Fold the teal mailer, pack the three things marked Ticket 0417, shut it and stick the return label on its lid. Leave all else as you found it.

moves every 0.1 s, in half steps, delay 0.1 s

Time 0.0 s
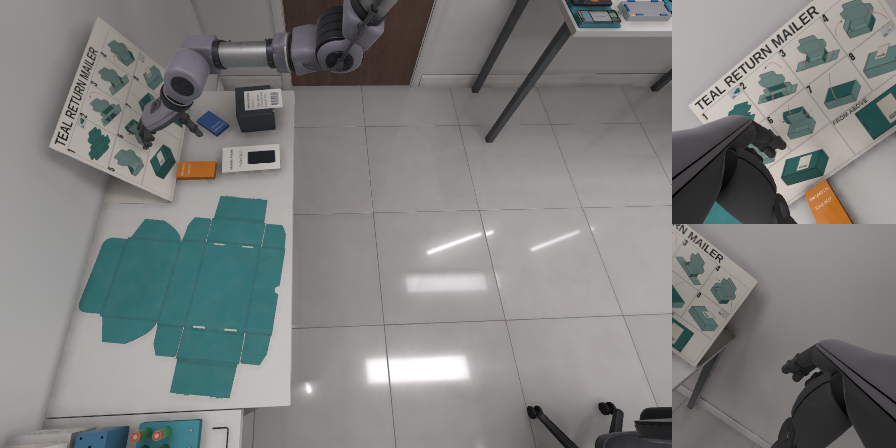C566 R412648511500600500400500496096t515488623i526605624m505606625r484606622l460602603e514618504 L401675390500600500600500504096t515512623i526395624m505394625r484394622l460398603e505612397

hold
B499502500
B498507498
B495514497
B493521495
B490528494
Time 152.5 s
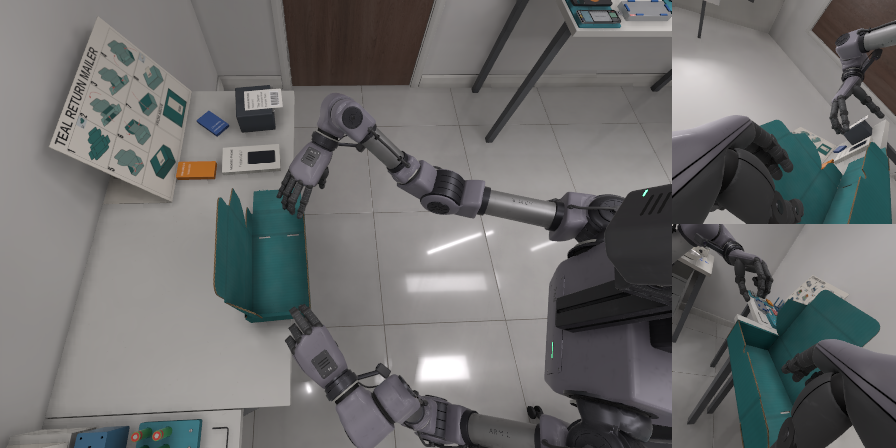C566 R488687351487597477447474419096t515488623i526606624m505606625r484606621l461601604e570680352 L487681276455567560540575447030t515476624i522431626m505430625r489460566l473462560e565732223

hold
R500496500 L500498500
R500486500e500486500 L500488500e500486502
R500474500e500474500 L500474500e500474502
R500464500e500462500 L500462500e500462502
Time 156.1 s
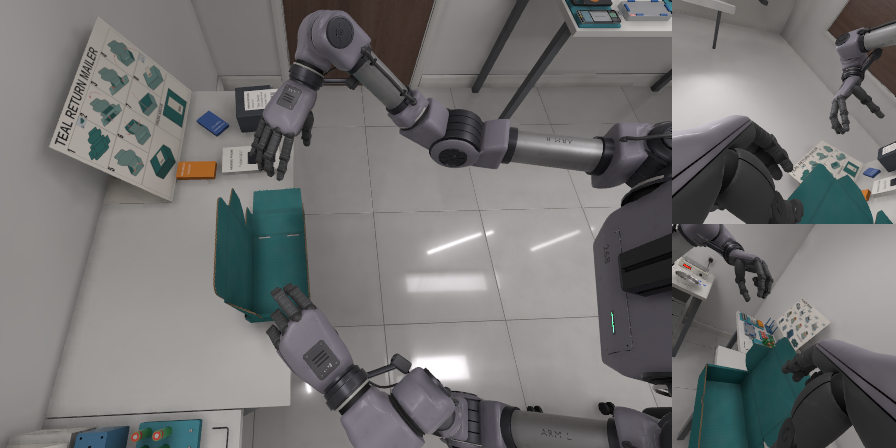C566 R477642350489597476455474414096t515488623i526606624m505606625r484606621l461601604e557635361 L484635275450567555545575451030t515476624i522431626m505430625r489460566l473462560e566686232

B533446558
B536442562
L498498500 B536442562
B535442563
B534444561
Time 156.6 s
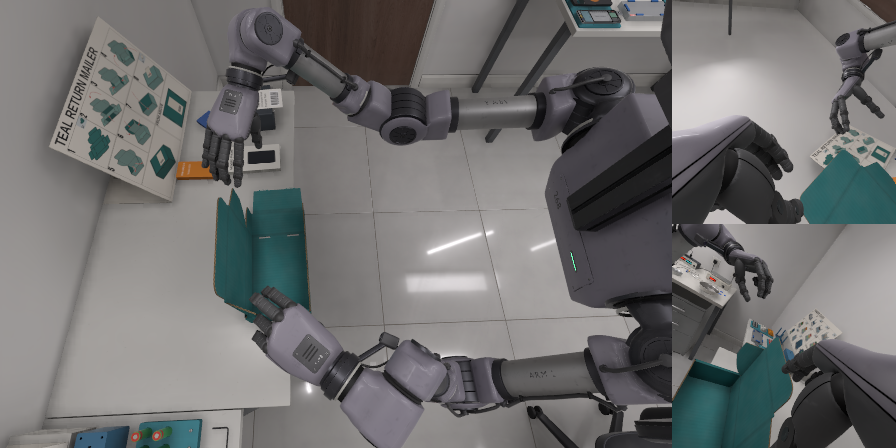C566 R453642345494597475475474407096t515488623i526606624m505606625r484606621l461601604e528635373 L476635274439567543554575462030t515476624i522431626m505430625r489460566l473462560e566686250

B532447557
B528452551
B524458544
B521464538
L500500500 B515474528
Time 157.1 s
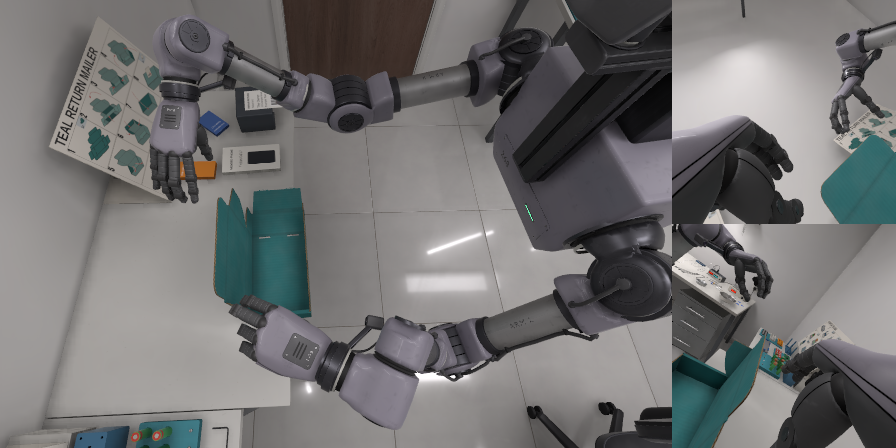C566 R434642337500597474493474404096t515488623i526606624m505606625r484606621l461601604e503635378 L470635271432567531561575473030t515476624i522431626m505430625r489460566l473462560e563686264

B510483518
B504492508
hold
hold
hold
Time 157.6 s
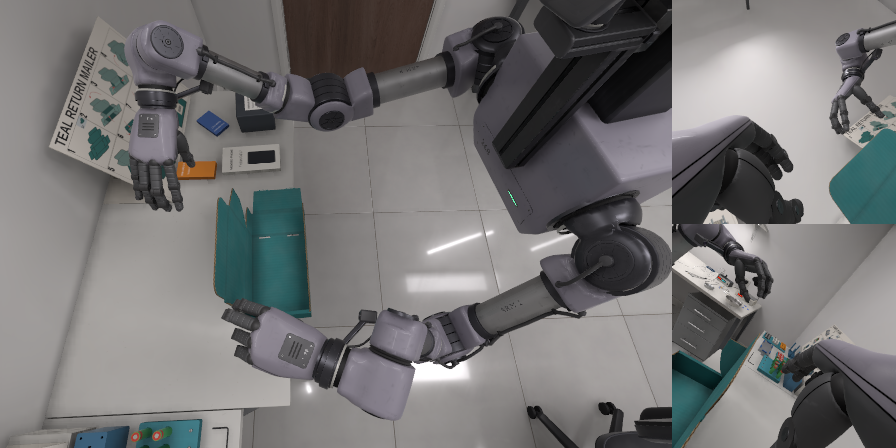C566 R429642334501597474498474404096t515488623i526606624m505606625r484606621l461601604e499635378 L469635270431567527562575475030t515476624i522431626m505430625r489460566l473462560e562686266

hold
hold
hold
hold
Rt514508502i501506498m500503500
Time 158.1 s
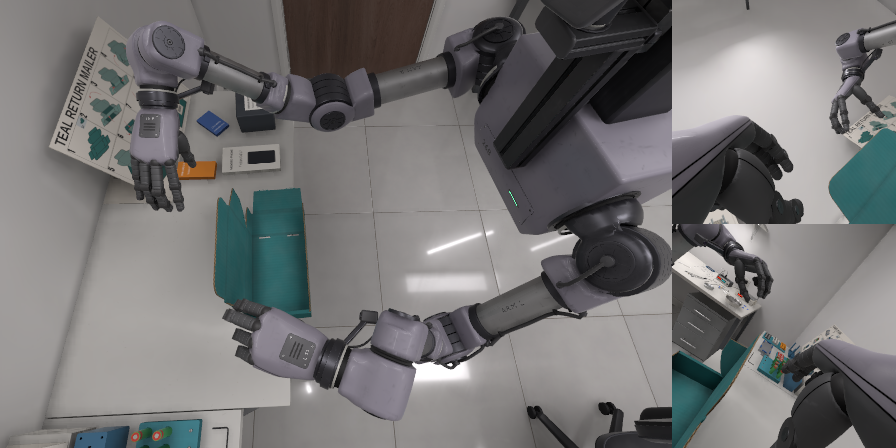C566 R429642334500596474498474404096t515488623i526606624m505606625r484606621l461601604e499635378 L469635270431567527562575475030t515476624i522431626m505430625r489460566l473462560e562686266

Rt545535498i502518491m500514497r499506498l499503498
Rt558565481i503527484m500531490r498515494l498508494
Rt540586461i503529477m500537482r497531483l496516487
Rt500581454m500529481r497528482l496517486
Rt479552469m500514489r498520484l497515486
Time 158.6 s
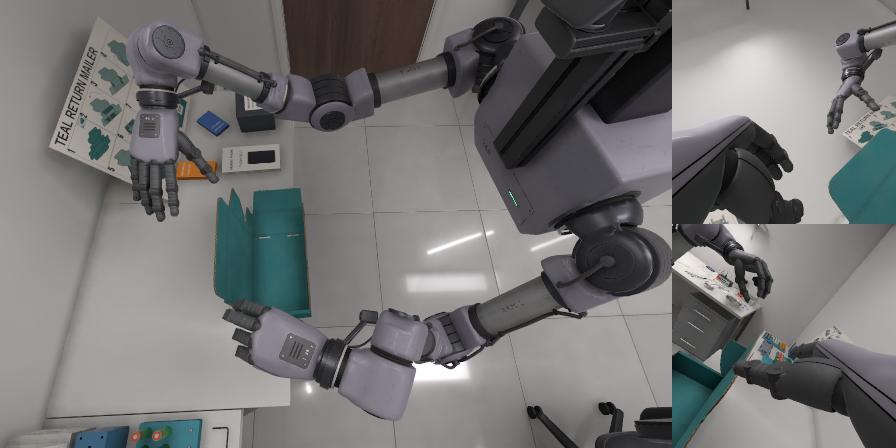C566 R429642334500597474498474404047t579579588i529637605m505646609r481636607l458613595e499635378 L469635270431567527562575475030t515476624i522431626m505430625r489460566l473462560e562686266

Rt481522488m500507494r499508492l498508492
Rt490505500i500501499m500496503r500502497
Rt494494509i499491507m500458522r502478516l501497502
Rt489487515i498480514m500406508r507425518l509460518
Rt481481515i498481513m500399461r509399480l516423499
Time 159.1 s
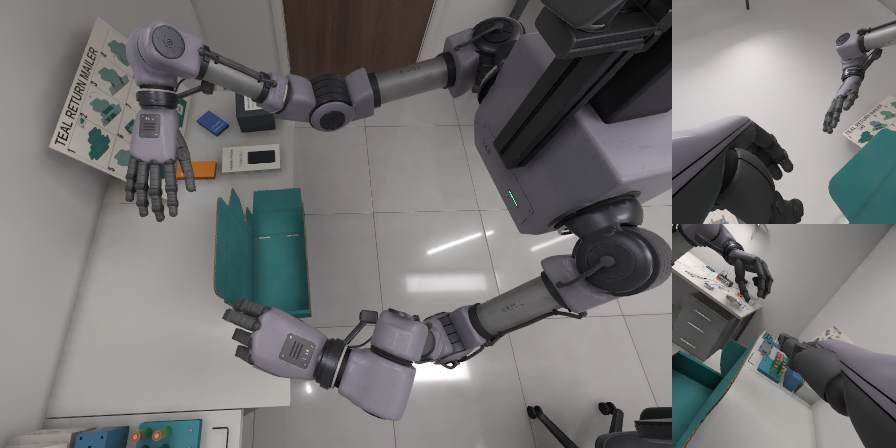C566 R429642334500597474498474404004t554595584i528627613m505602626r483612618l459609597e499635378 L469635270431567527562575475030t515476624i522431626m505430625r489460566l473462560e562686266

Rt480484510i498483508m500437442r506425444l515426465
Rt486489505i499492503r502470448l507460451
Rt494495501i499494501l501491471
Rt497498500i500503498m500500493r500500494
Rt498500499m500501495r500501495l500501496 L500502502500502500500
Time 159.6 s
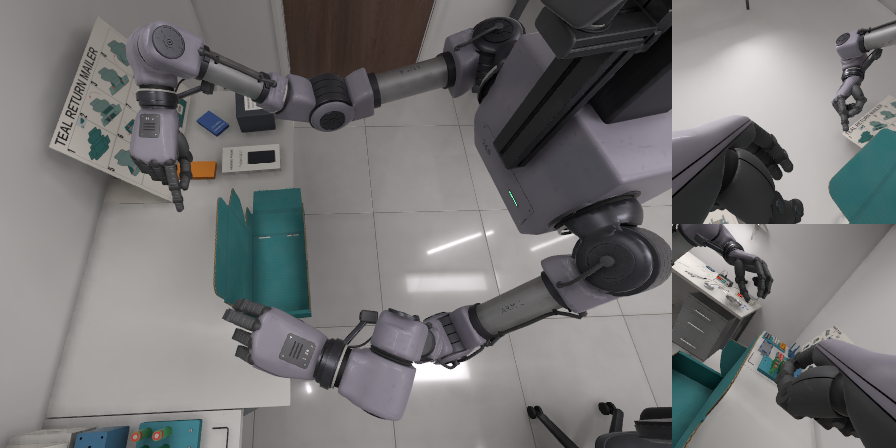C566 R429642334500597474498474404000t534579594i526607623m505540567r489536563l473535558e499635378 L469635270431567527562575475030t515476624i522431626m505430625r489460566l473462560e562686266

Rt499499500i500503498 L505522515495512497500
R503502504 L509546533491526493500
R516518534500506500500l500500499 L513560542490532489500
R531538570500514500500 L515562544490534489500
R543552590498518500500 L516562548490536489500
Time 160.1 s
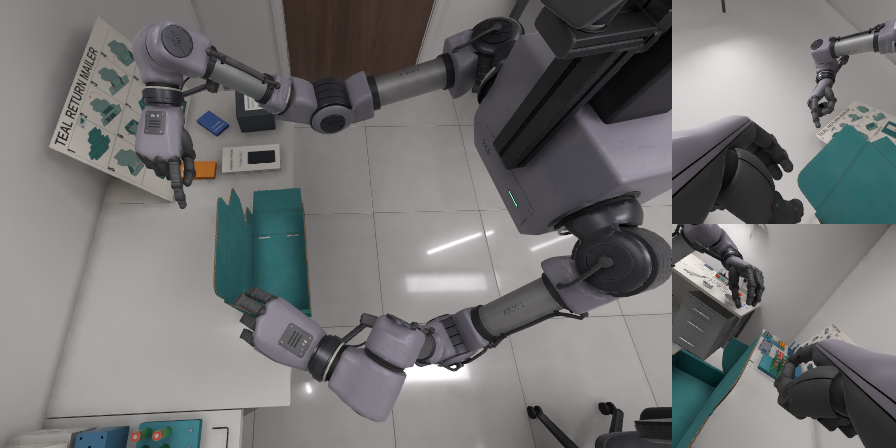C566 R432645341499597474493474404000t533578594i526610621m505541564r489537559l473536554e501645383 L471647278442573536559568457030t515476624i522431626m505430625r489460566l473462560e565688266

R545554592498518500500 L516562546490536489500
R543552590500516500500 L513560544488536490500
R543550590500516498500 L513560544488534490500
R543554588498516498500 L513558544491534491500
R540558585498514498500 L516560546490534489500
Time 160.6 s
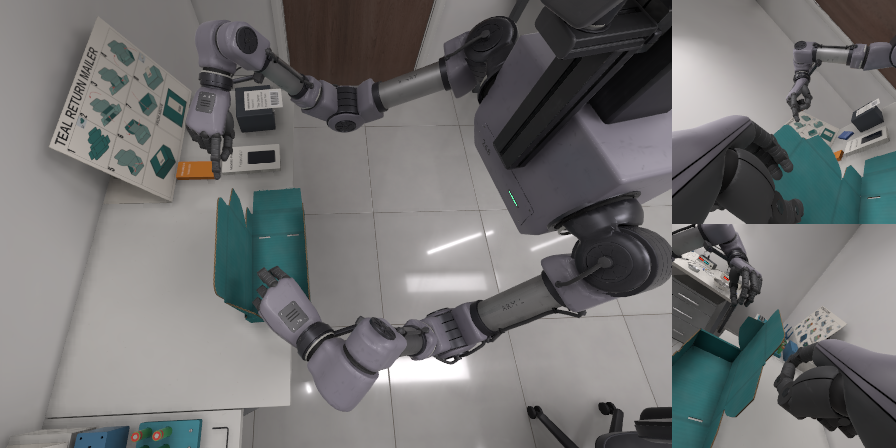C566 R444659365494596473478473406000t533578594i526610621m505541564r489537559l473536554e513668408 L476664291461581544547558434030t515476624i522431626m505430625r489460566l473462560e564689271

R533568570498510498500 L515562544488534490500
R523574553498506498500 L513560544488534490500
R513582532498500498500 L513560544488534490500
R505584515498496498500 L513560542488534490500
R497584505497494496500 L501564532491528491500
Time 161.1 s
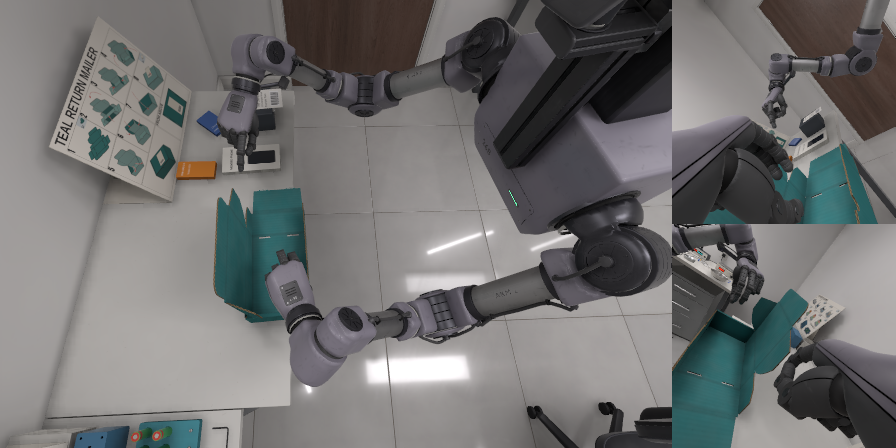C566 R449679377494596472474471408000t533578594i526610621m505541564r489537559l473536554e526677424 L481680303483588544528547416030t515476624i522431626m505430625r489460566l473462560e560688282

R493582497495492497500 L485566521493520495500
R493582493495490497500 L471562509
R495584493498490498500 L464556502
R495580493498490498500 L469556497
R493582493498490498500 L477562496500500500500
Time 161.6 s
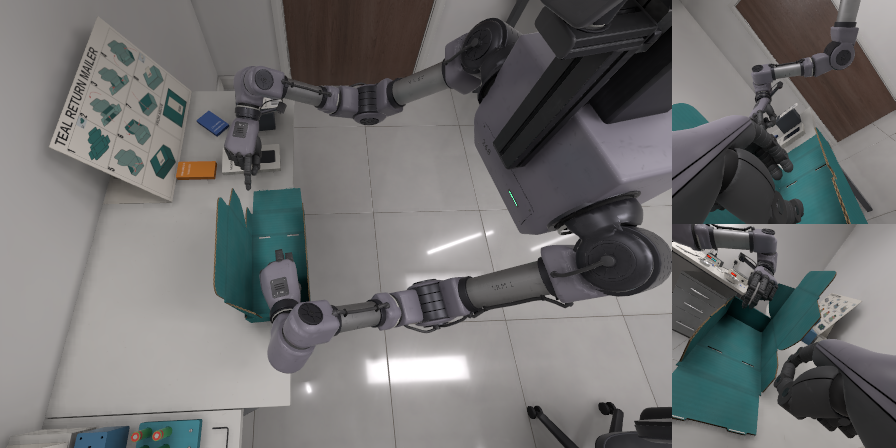C566 R448701376499595468482469407000t533578594i526610621m505541564r489537559l473536554e528680419 L474697305490590543521544413030t515476624i522431626m505430625r489460566l473462560e555685284

R487576492498492498500 L487562496
R480570491497492496500 L494560499
R464550488499490496500 L498550498
R450520482499492496500 L498534500
R456504469500494498500 L496524499
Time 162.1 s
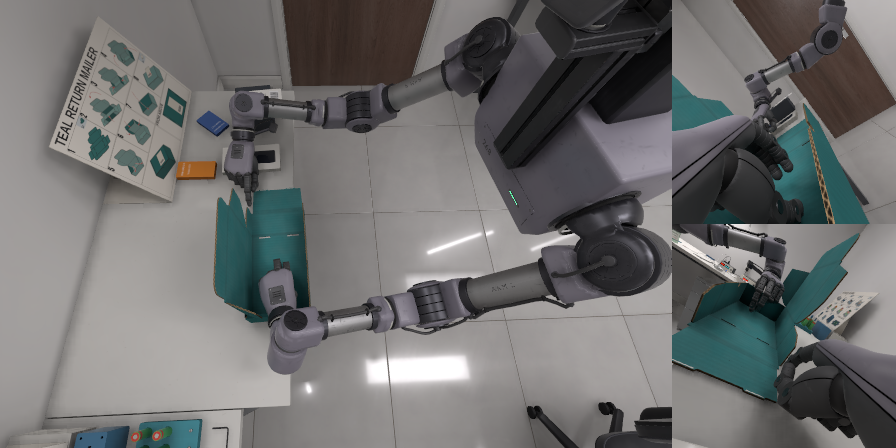C566 R441716372505594466488467406000t533578594i526610621m505541564r489537559l473536554e517673409 L473711305490590543521544413029t515474624i522431626m505430625r489460566l473462560e556685284

R480502461502496498500 L498522500
R513506468 L504526501t498505501
R538504482 L507530503t498509502
R552504496500502502500 L507528507t497513503
R557500499501502504500 Lt496517504
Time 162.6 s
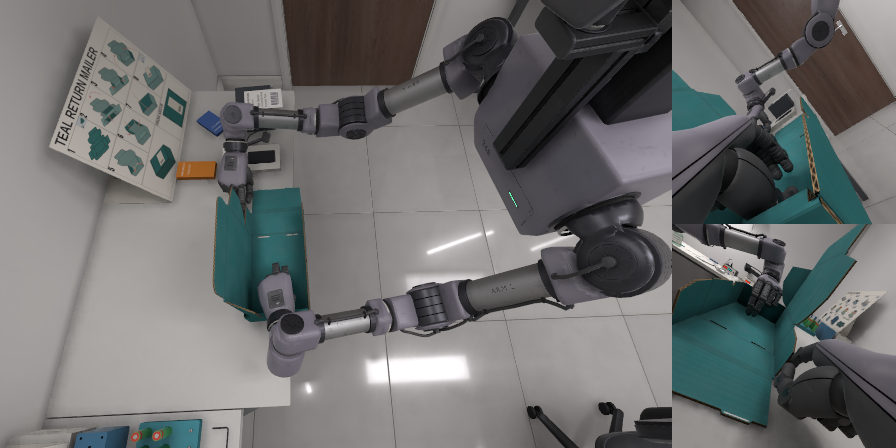C566 R444716365506594467489468406000t533578594i526610621m505541564r489537559l473536554e521677405 L472713303489590542521544412018t517463621i522431626m505430625r489460566l473462560e556685283

R560500492501506504500 L506522513t496521505
R560502482501510506500 Lt495523505
R558504472503514506500 Lt495526505
R551504463503516508500 Lt494528505
R539502455503516506500i500501500 Lt494530504
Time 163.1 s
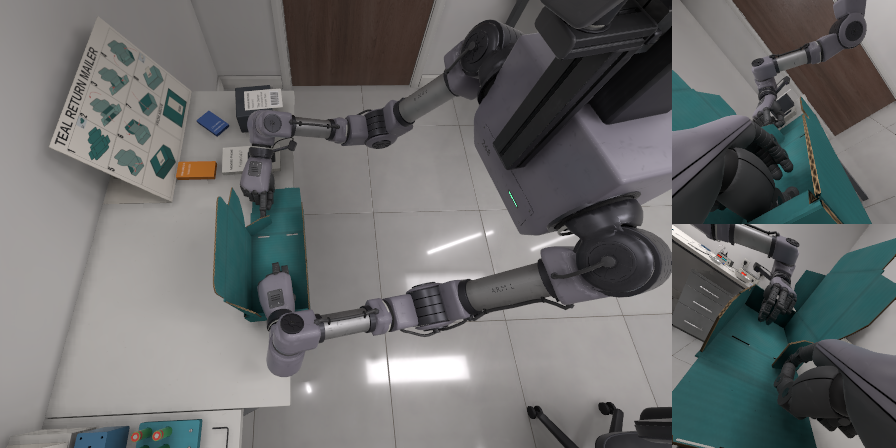C566 R457717358497595469481469407000t533578594i526609621m505541564r489537559l473536554e540691407 L472712304489590542521544412020t517465622i522431626m505430625r489460566l473462560e556685283

R529502451503516504500 Lt494531504
R514500451503516504500 Lt494533503
R505500455502512502500 Lt493534502
R498502462502510500500 Lt492535501
R495502470502508500500 Lt492536501
